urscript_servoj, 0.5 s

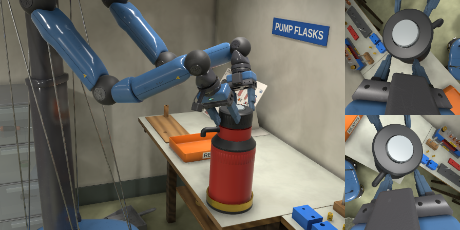R joints -5 35 82 24 -95 -77, 686 -71 325, 31 43 -85, 95 -9 30, 58. L joints -5 40 74 27 -95 -86, 698 59 325, 24 -48 -85, -95 7 -31, 56. Torso joints 737. Base. Camera 1029 -1180 735, -41 85 -33, 90 44 2
servoj([-0.0914, 0.6185, 1.4367, 0.4107, -1.6562, -1.3439]) # right
rq_move(97) # right
servoj([-0.0891, 0.6953, 1.2951, 0.4707, -1.6570, -1.5064]) # left
rq_move(104) # left
set_torso([0.737])
set_base([0.000, 0.000, 0.0000])

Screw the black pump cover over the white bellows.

servoj([-0.0924, 0.6165, 1.4369, 0.4318, -1.6461, -1.3542]) # right
rq_move(101) # right
servoj([-0.0882, 0.6971, 1.2845, 0.4950, -1.6580, -1.5280]) # left
rq_move(107) # left
set_base([0.000, 0.000, 0.0001])
